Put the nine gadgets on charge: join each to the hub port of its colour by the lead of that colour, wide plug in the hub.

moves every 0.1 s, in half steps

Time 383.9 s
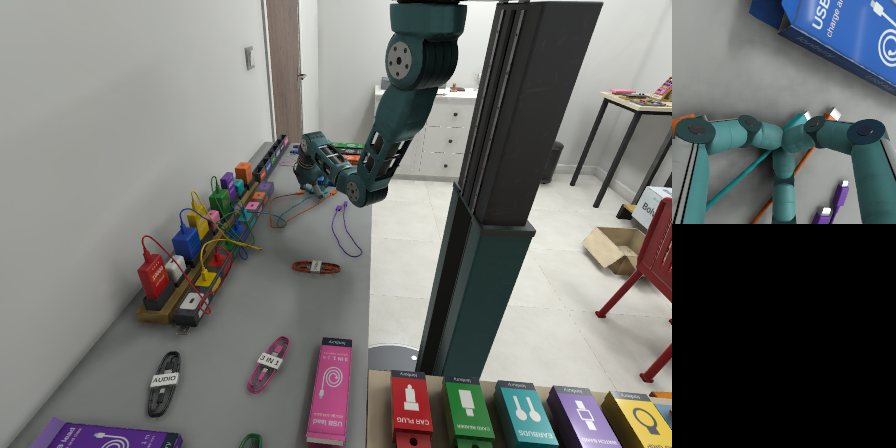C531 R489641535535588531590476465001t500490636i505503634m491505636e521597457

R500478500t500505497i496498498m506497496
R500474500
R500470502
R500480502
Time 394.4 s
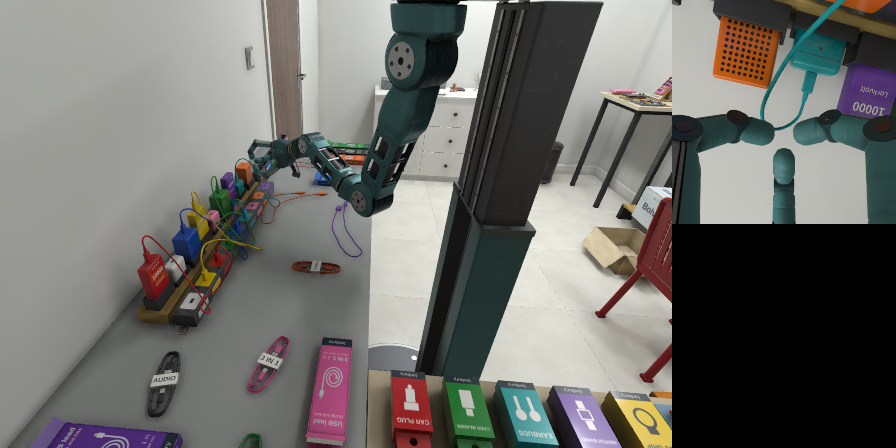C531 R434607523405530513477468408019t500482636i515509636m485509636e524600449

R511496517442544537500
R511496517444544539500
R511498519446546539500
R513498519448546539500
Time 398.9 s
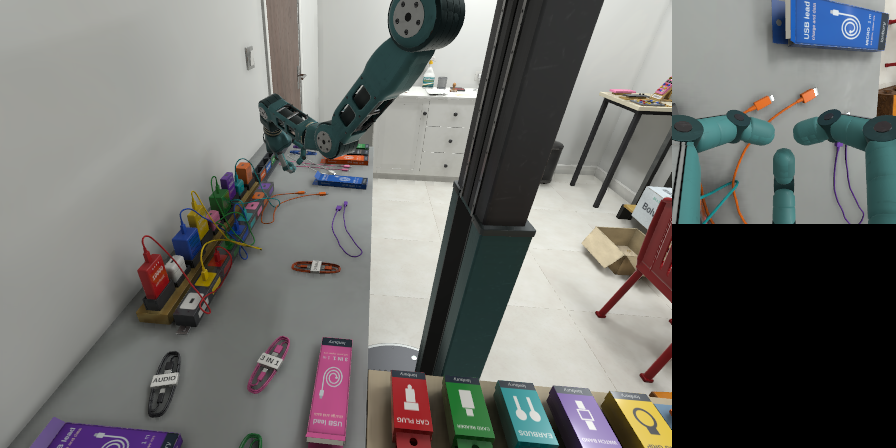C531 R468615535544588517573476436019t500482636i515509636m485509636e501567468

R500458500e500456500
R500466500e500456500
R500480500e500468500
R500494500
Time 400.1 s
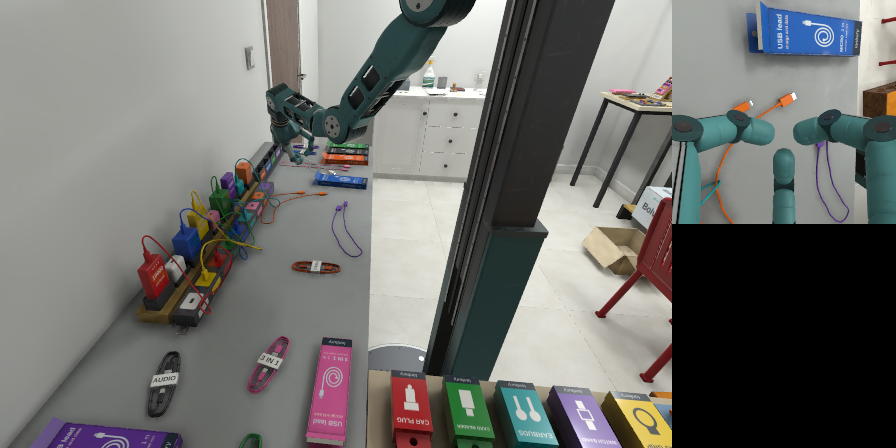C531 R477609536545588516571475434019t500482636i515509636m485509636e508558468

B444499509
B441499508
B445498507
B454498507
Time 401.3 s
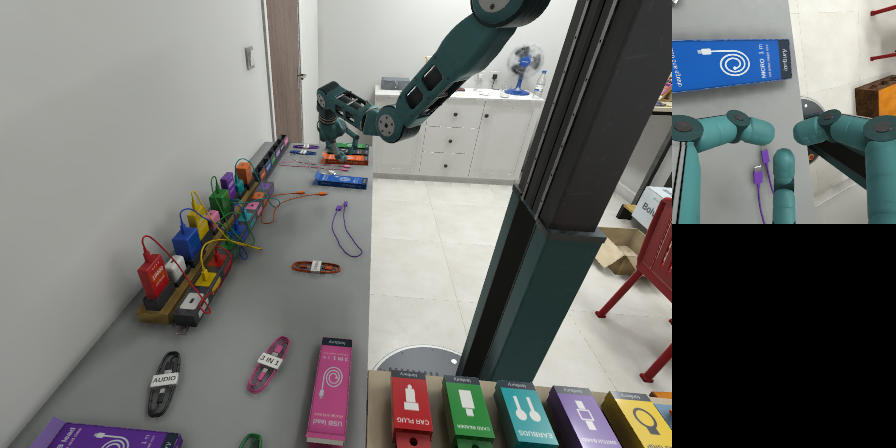C531 R513608542546588513566476429019t500482636i515509636m485509636e540558470

R502500502 B515498446
B517498439
B518497433
R500500502 B519497428
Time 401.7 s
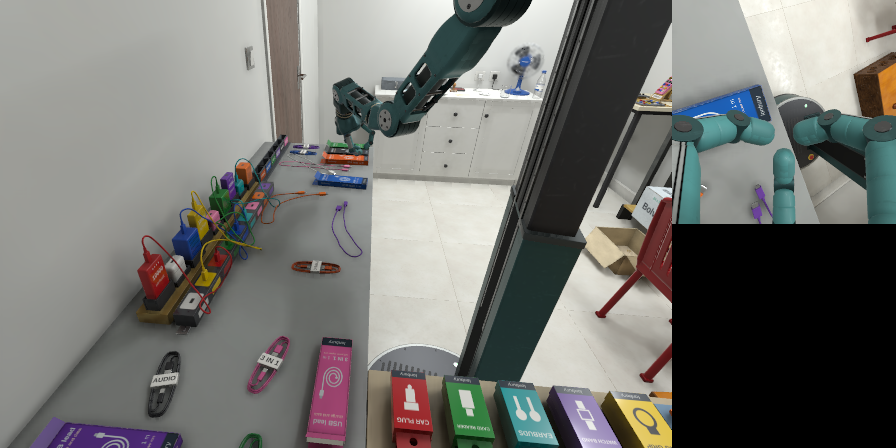C531 R529608556547588504552476418019t500482636i515509636m485509636e542558480

B521497424
B522497422
B522497418
B522497417
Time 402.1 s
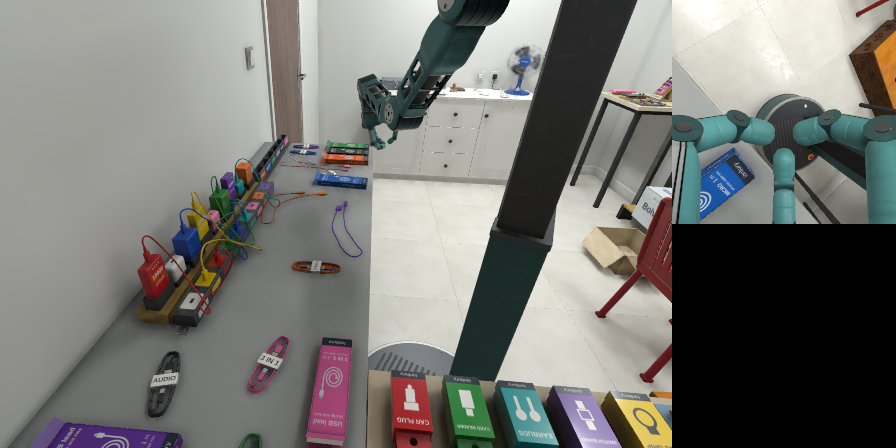C531 R553608571547588493531476408019t500482636i515509636m485509636e547558493

B523497416
B523497417
B522497419
B520497422
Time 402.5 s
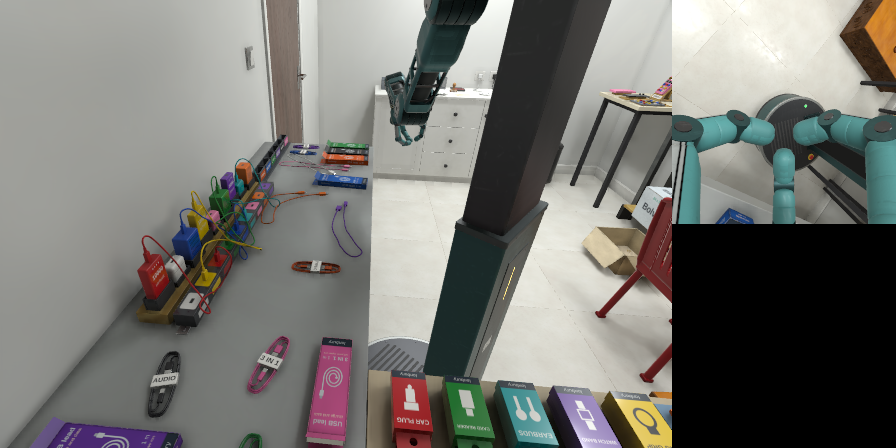C531 R580608579544588481507476403019t500482636i515509636m485509636e556558505

B519497425
B519497430
B518497436
R498500500 B516497443
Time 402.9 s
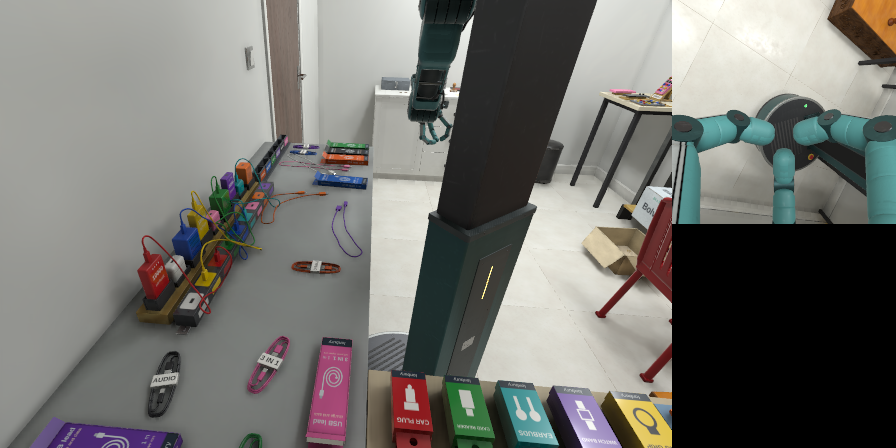C531 R604608580539588473487476404019t500482636i515509636m485509636e566558514

B513498451
B511498458
B509498465
B507498472
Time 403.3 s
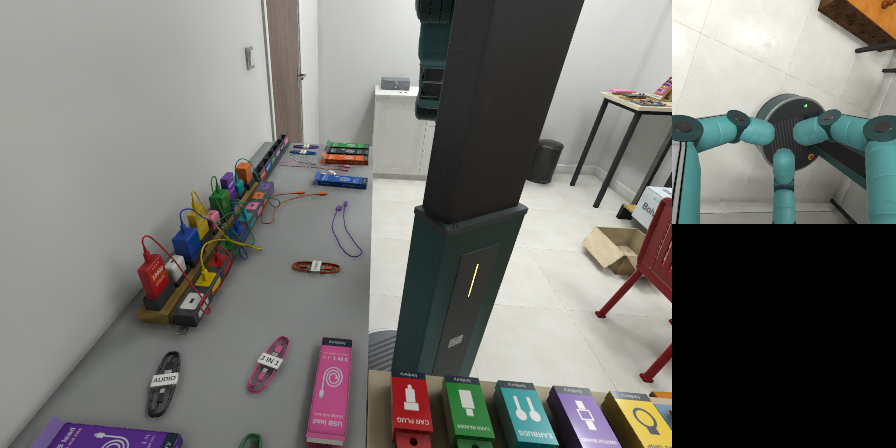C531 R618608579535588468475476406019t500482636i515509636m485509636e572558518

R498500500 B504498482
R496500500 B502498491
hold
hold
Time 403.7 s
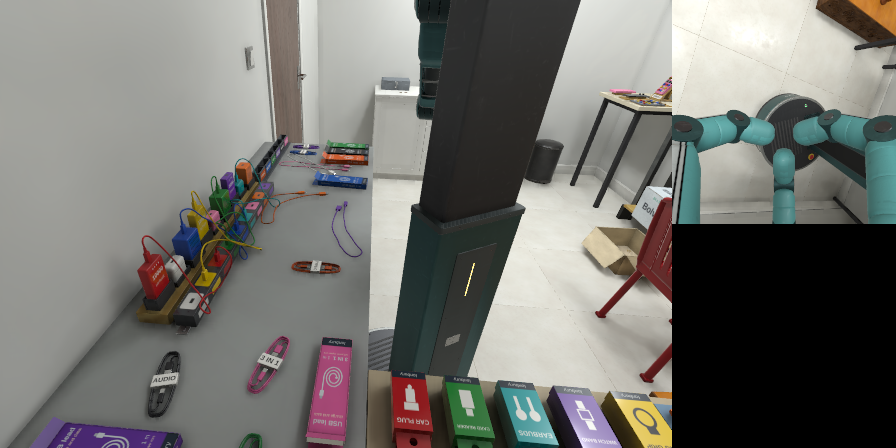C531 R620608579535588468474476407019t500482636i515509636m485509636e574558519

hold
hold
hold
hold
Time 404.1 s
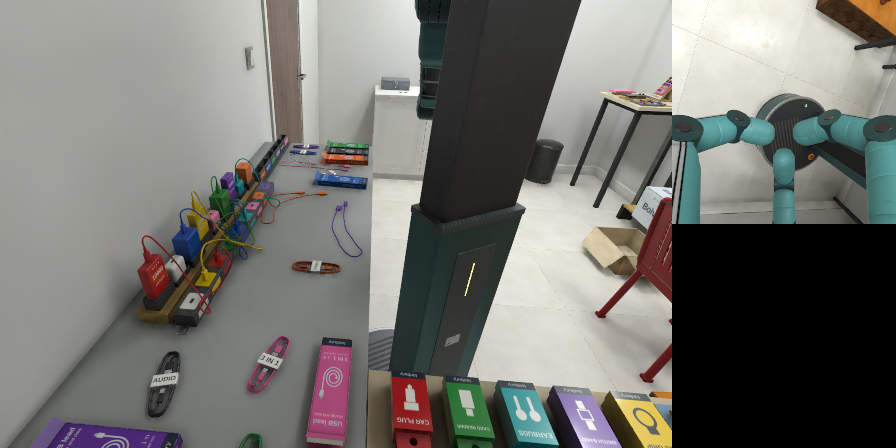C531 R620608579534588468473476407019t500482636i515509636m485509636e574559519

hold
hold
R486500499492484494500 B500500500
R472500498481468489500
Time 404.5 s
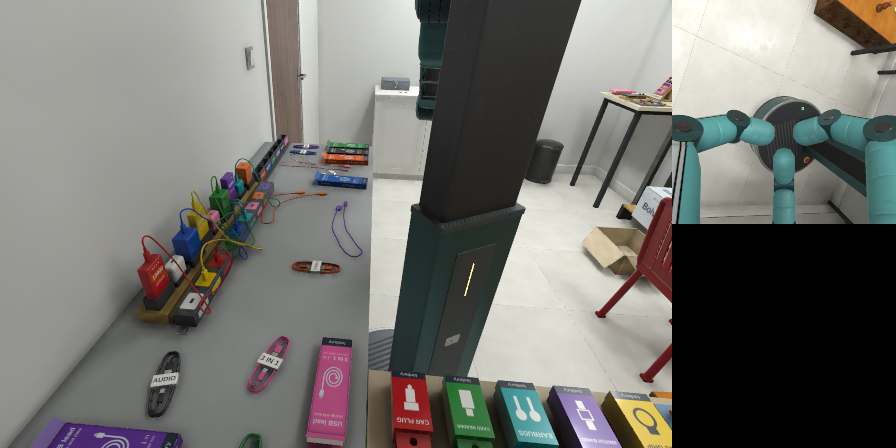C531 R619608578539586467479473406019t500482636i515509636m485509636e573559519

R456502499471450484500
R446500499465438480500
R442500497461432478500
R442500497461432478500
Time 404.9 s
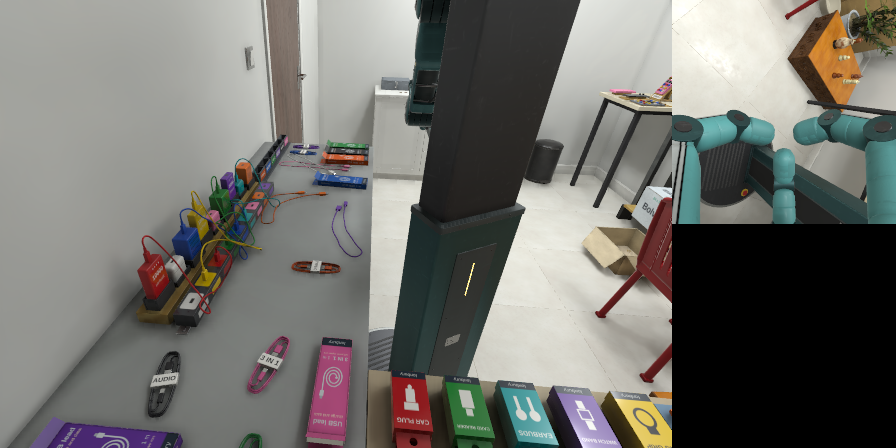C531 R610608578561573469510454412019t500482636i515509636m485509636e565562516

R442502497461432478500
R442502497461432478500
R442502497461432478500
R442502499459432476500
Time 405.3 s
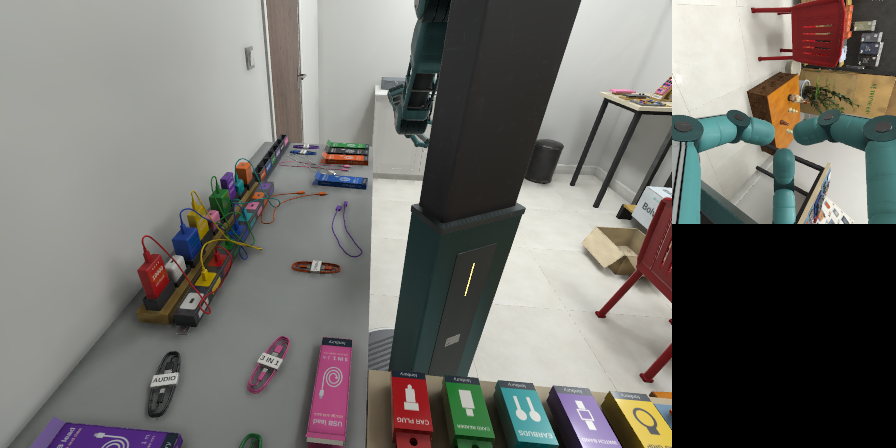C531 R597608578585552490539426445019t500482636i515509636m485509636e557567509

R442504499459432476500
R442504499459432476500
R440504497459434476500
R440502497459434476500
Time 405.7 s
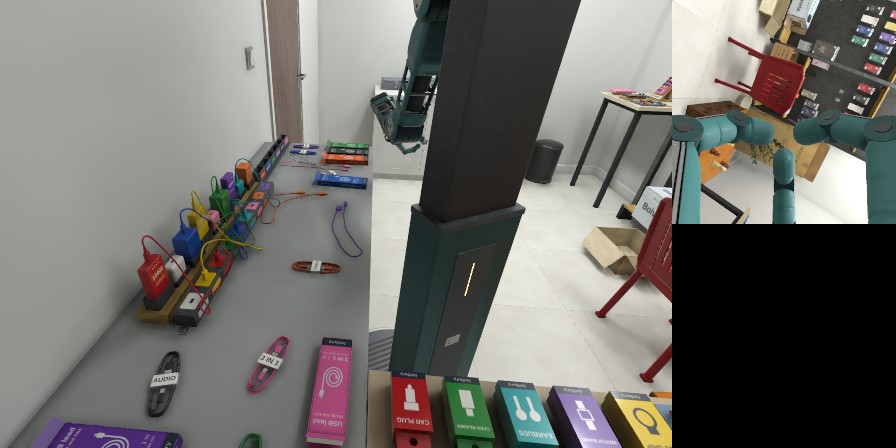C531 R585608579590538519540409490019t500482636i515509636m485509636e551570502

R438504498459434476500
R438504498458434474500
R436504498458434474500
R434504498458434474500
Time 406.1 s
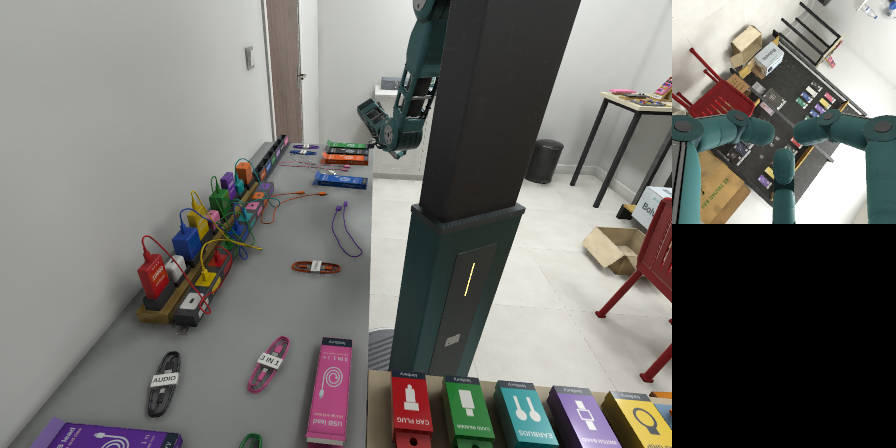C531 R572609579580533550518407532019t500482636i515509636m485509636e549573494

R432504498458434474500
R432504496458434472500
R430504494458434472500
R430506494458434472500
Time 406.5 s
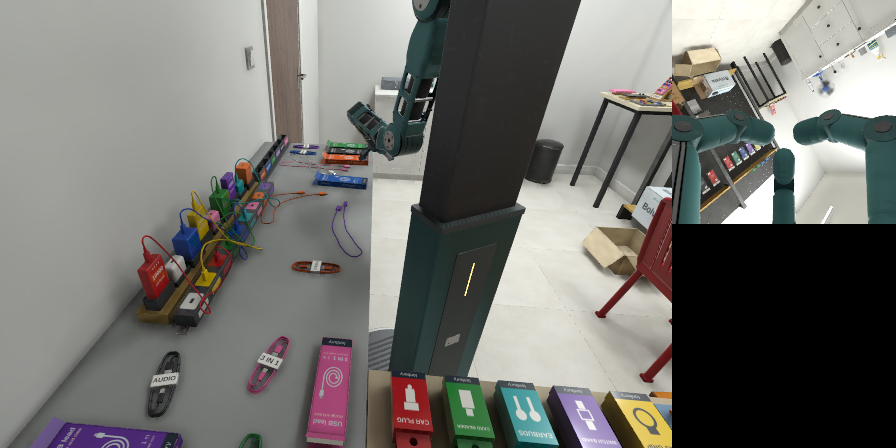C531 R557610579557538573479421558019t500482636i515509636m485509636e548575488

R427504492458434472500
R425504490458434472500
R423504488458434472500
R423504488458434472500
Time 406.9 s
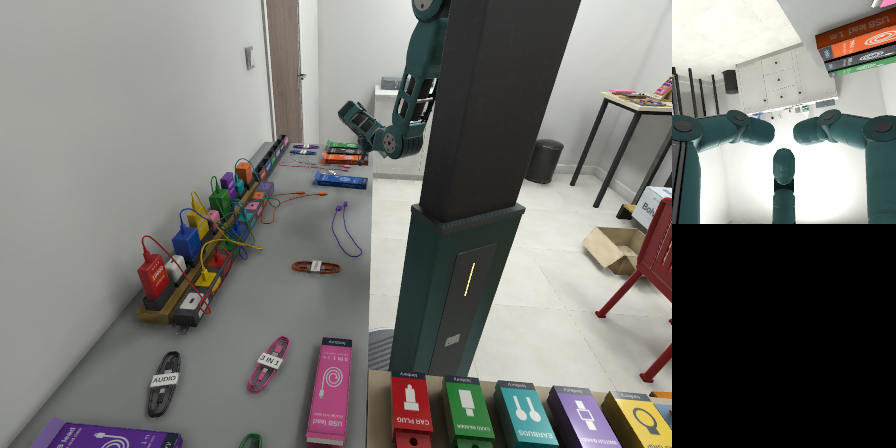C531 R540611577529553580438447558019t500482636i515509636m485509636e547575485

R423504486460434472500
R423502484460434470500
R423502480460434470500
R425500478462432470500
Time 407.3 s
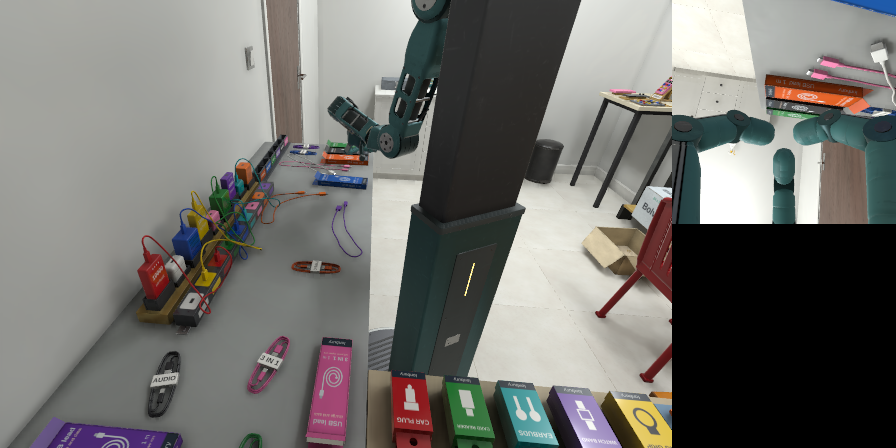C531 R526612574509569572411473536019t500482636i515509636m485509636e544575485

R427500478462432470500
R427500476464432468500
R428502474466432468500
R430500472466432468500
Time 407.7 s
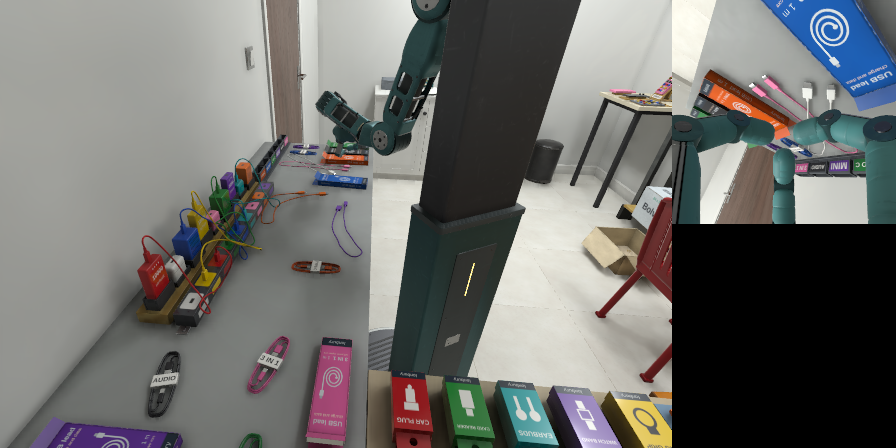C531 R509612567494586550401501487019t500482636i515509636m485509636e539573487

R434500472468432466500
R436500472470432464500
R440502469470430464500
R442502467472430464500
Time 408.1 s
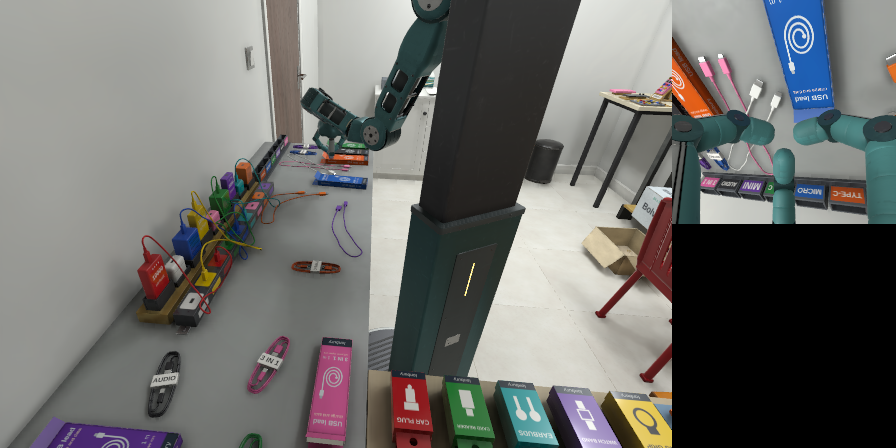C531 R496613561499596528422517440019t500482636i515509636m485509636e532571490

R444504467474430463500
R446506469476430463500
R450508469478432463500
R450510467480430461500
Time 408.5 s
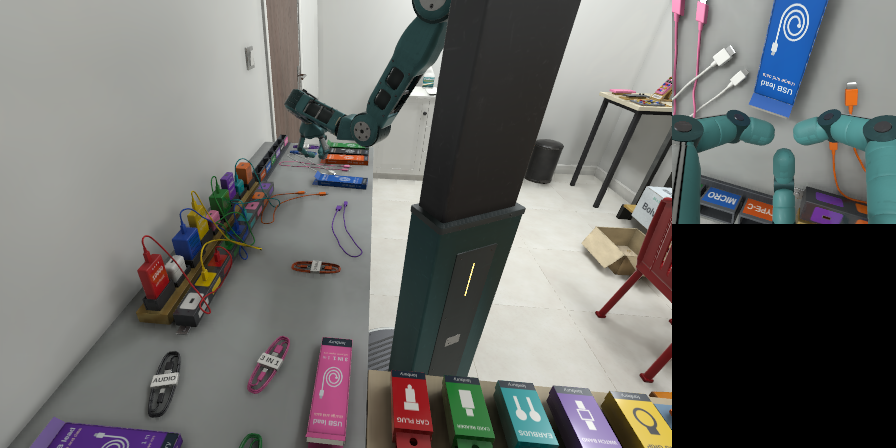C531 R485614554515598515465520408019t500482636i515509636m485509636e525568491

R452516467480430461500
R454520467482430461500
R456526466484430461500
R458534464484430463500
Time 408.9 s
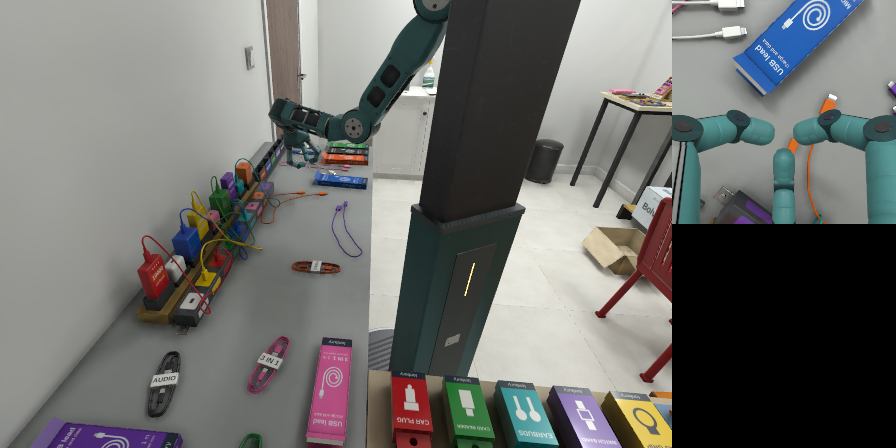C531 R476619547535592516519509402019t500482636i515509636m485509636e518565490

R460546464484428463500
R462556466484432465500
R472558474489450477500
R483552485493470488500
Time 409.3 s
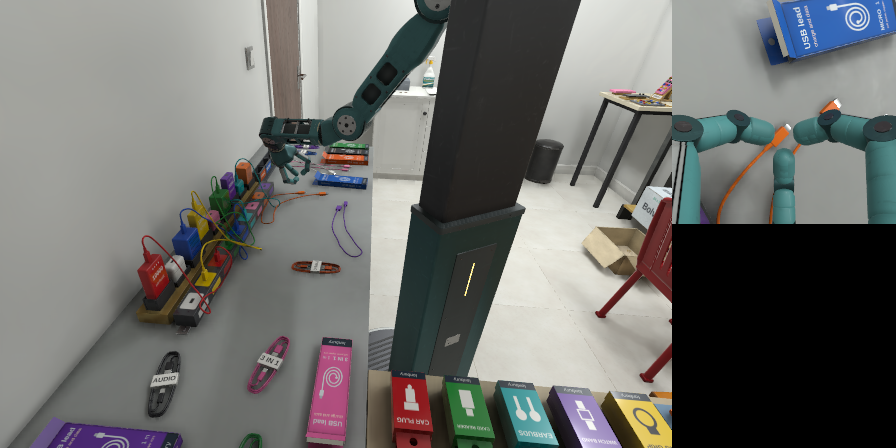C531 R470630541546585524557492418019t500482636i515509636m485509636e512563487

R496534494498488496500
R498512498
hold
hold
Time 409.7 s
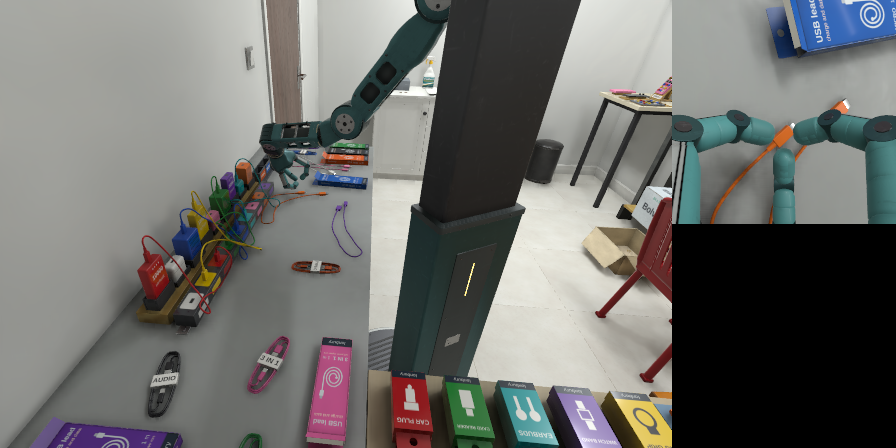C531 R469632540547585525559492420019t500482636i515509636m485509636e511562487

R498514492502498500500
R491528484504498498500
R491532486
R496528496
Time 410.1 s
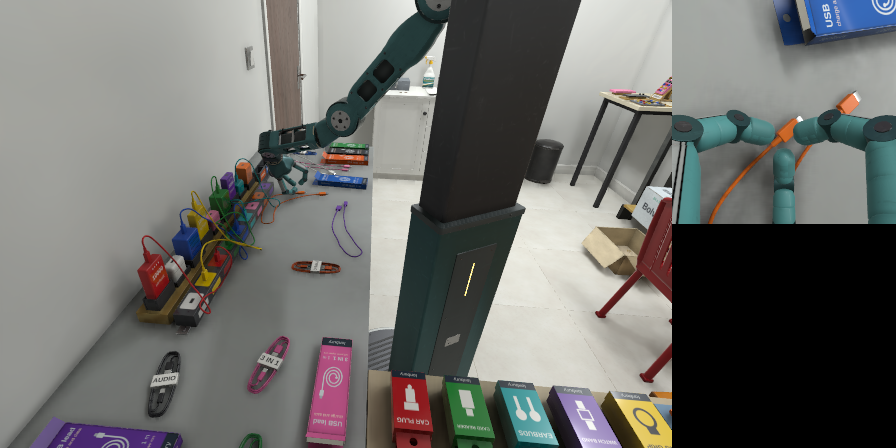C531 R468637538547584527560492420019t500482636i515509636m485509636e508560487

R500520498
R500510498
R502504496
R502502494498500500500
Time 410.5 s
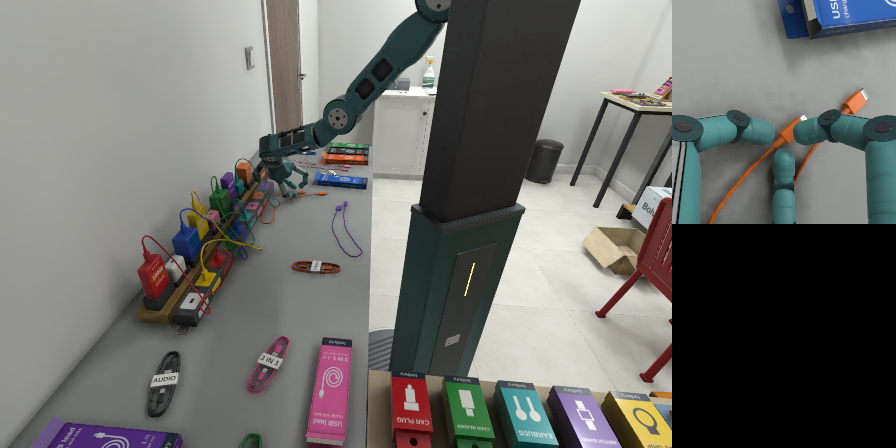C531 R468640538547584527560492420019t500482636i515509636m485509636e506558487

R502502492494500500500
R502502492492500500500
R502504498484500501500
R500508502478498501500
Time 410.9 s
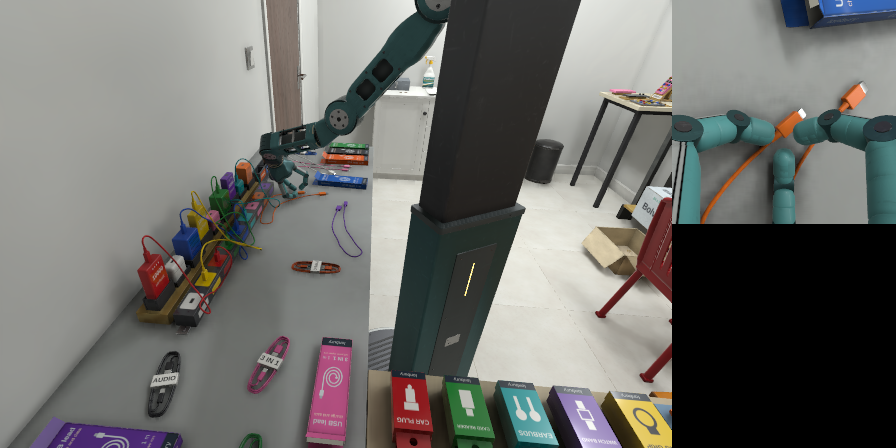C531 R468640536547586520560486421019t500482636i515509636m485509636e507559488

R500508504476498501500
R500508504480500499500
R500504502488500501500
R500504500494500500500
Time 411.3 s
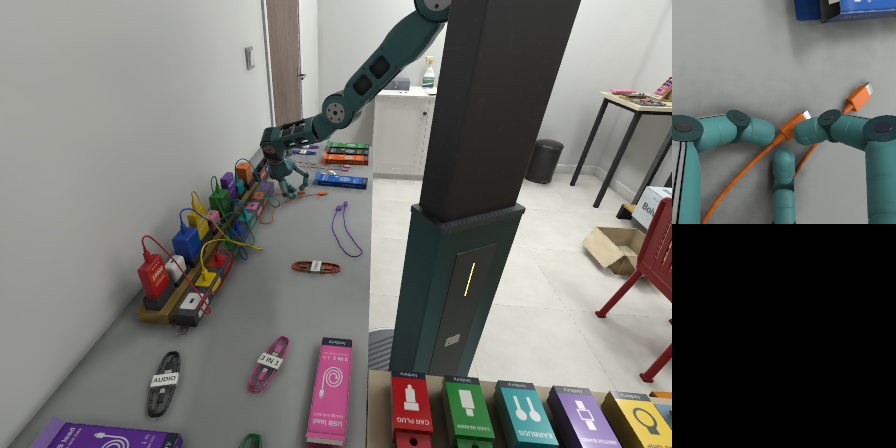C531 R468642537546588510561477424019t500482636i515509636m485509636e505556492

R500504500
R500504500t500503500i498499500m502499500
R502506500t500505500i496498500m504498500
hold
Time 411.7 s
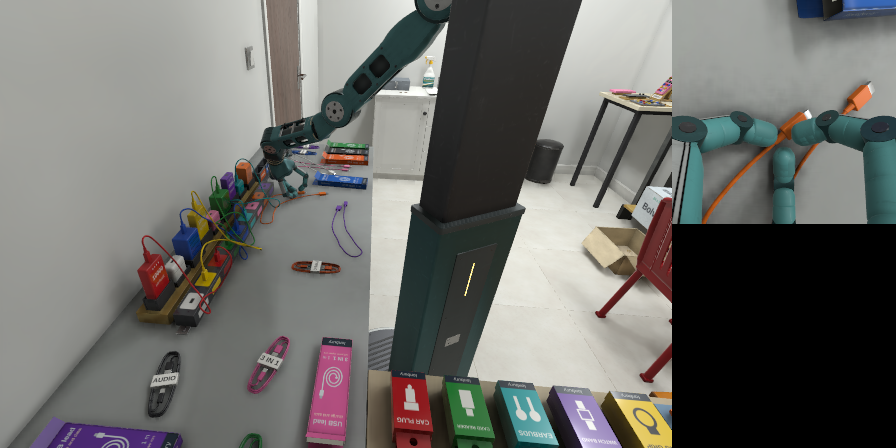C531 R468642536546588509561476424013t500486636i513508636m487508636e505556493

R502506502t500504500i496498500m503498501
Rt500504500i496498500m503498501
Rt500504500i496498500m503498501
Rt500504501i496498500m504498501
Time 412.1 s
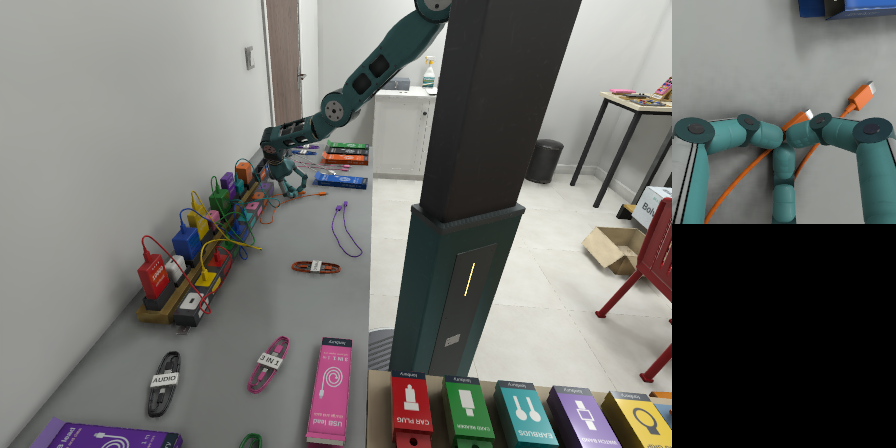C531 R468642537546588509561476424005t500490637i509505636m490506637e504555493

Rt500499500i496497500m499500500
Ri496498500
Ri495497500
Rt500502499i499499499m502499499
Rt500505498i496498497m506497497
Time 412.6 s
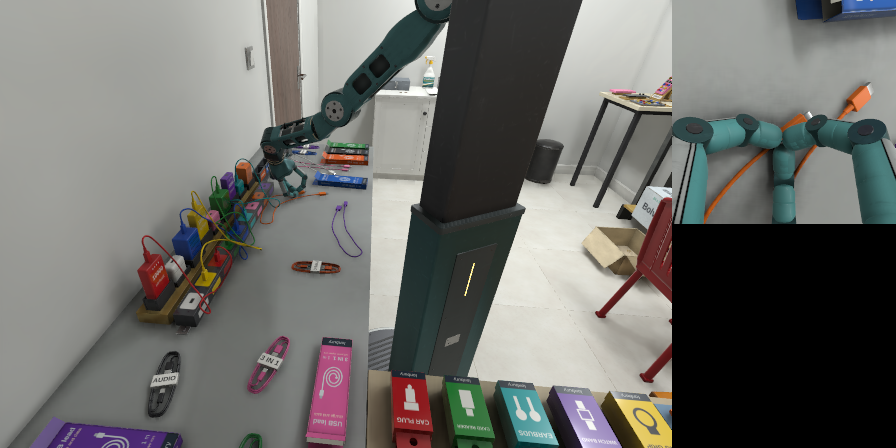C531 R468642537546588510561476424004t500489636i506504636m489506636e504555493

Rt500507496i494497495m509495494
Rt500508495i493496495m510494493
hold
hold
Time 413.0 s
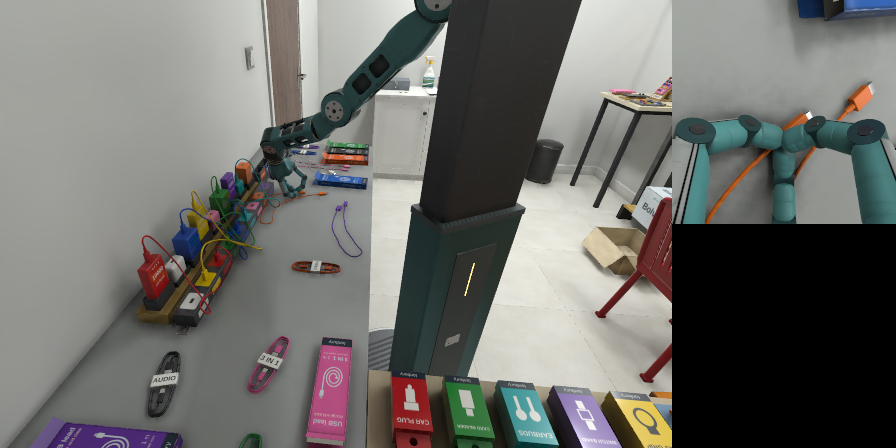C531 R468642537546588509561476424001t500490636i506503634m491505636e505555493

hold
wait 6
R502498500
R502492500
R502484500t500506496i495497497m508496495
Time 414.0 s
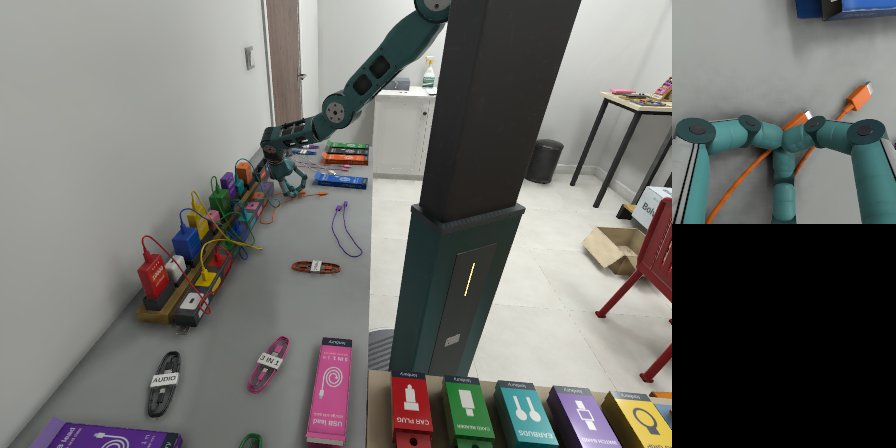C531 R468642537546588509561476424001t500490636i506503634m491505636e506557493

R500478502t500505497i496498498m506496496
R502474500
R502472500
R502480500
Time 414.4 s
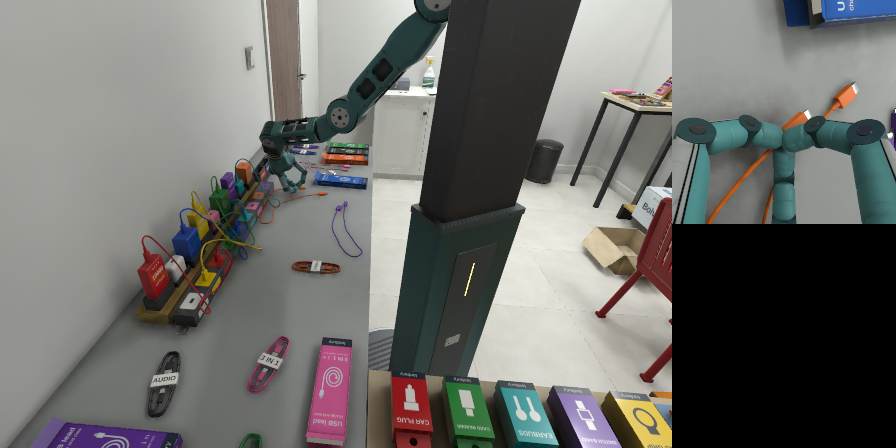C531 R469636537546588510561476424001t500491637i506503635m491505637e509559491

R500492500
hold
hold
R496472502502500502500t500506496i495497496m508495494
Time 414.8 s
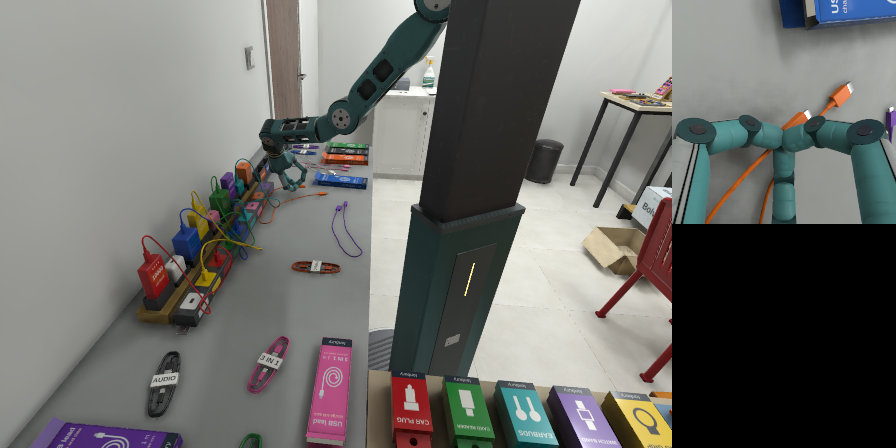C531 R469636537547588510561476424001t500491637i506503635m491505637e509560491

R490440505504502504500t500509494i492495494m511494491
R472410508511502513500i491495493
R455396513519502525500t500510493i490494492m513493489
R437400514526502541500t500511492i488493491m514492488
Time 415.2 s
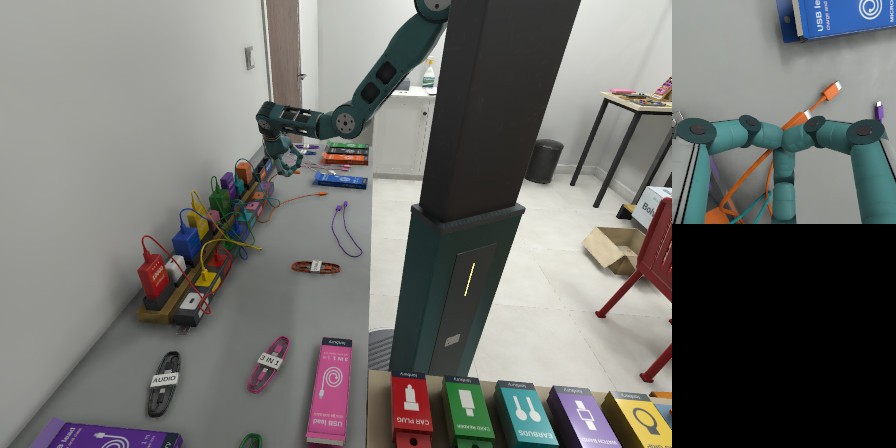C531 R463619539538591516562488422001t500491637i505503635m491505637e512562488

R427414512529500554500t500512491i487493489m515491486
R416432509530496566500
R414446507528492572500t500513491
R414460503521492579500
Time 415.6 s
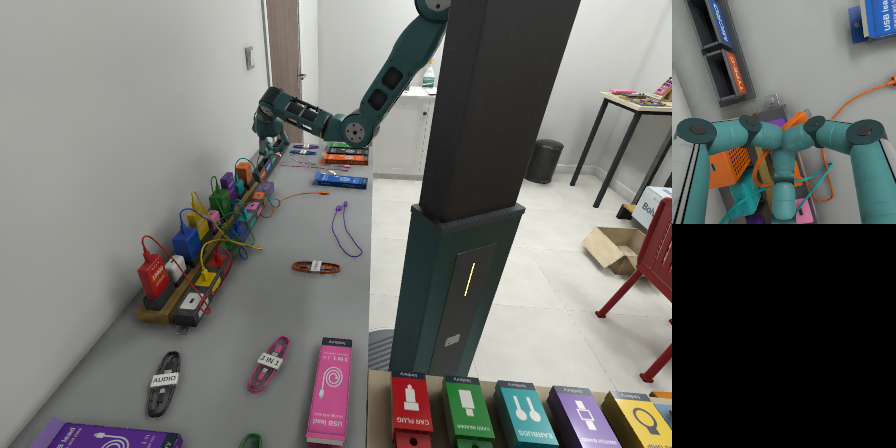C531 R445604541496593535559531425001t500491637i505503635m491505637e519567483

R418470499509492582500
R430480494493494583500m516491486
R444488493477496579500
R458498494460500574500t500513490
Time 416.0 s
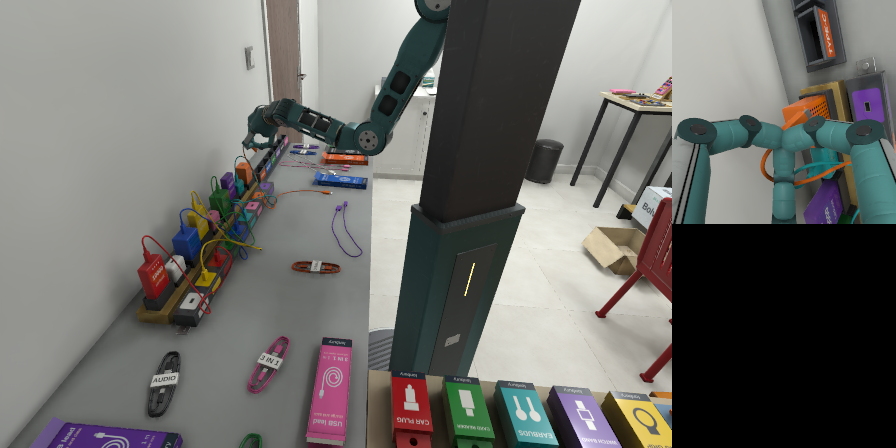C531 R429599540445577532535556425000t500491637i505503635m491505637e527571482

R468506494454504567500
R476518497463504548500t500510493i490494493m512493490
R482528497476502529500i491495493
R488522499
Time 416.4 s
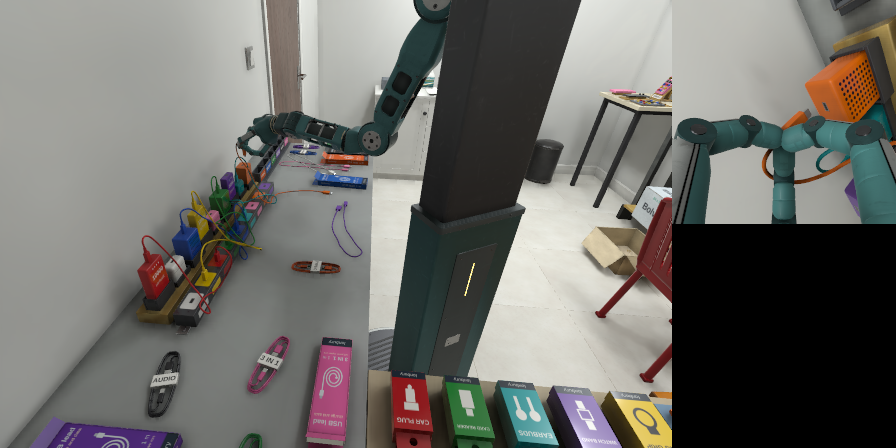C531 R423602539421559516515544411000t500491637i505503635m491505637e529572483

R494508498496500504500
hold
hold
hold
